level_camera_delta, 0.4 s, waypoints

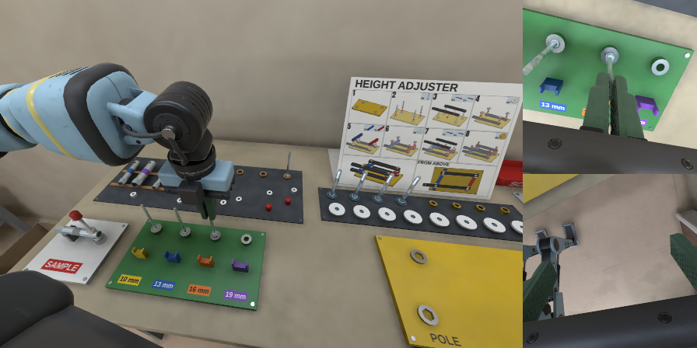R 533 142 -64, 0 100 0, 95 0 -32, 110. L -105 332 247, 0 100 0, 99 0 -13, 4. Base. Head 18 43. Camera 1240, 0 68 74, 100 0 0

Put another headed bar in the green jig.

R500500500 L500513500500500500496 B500500500 E499500
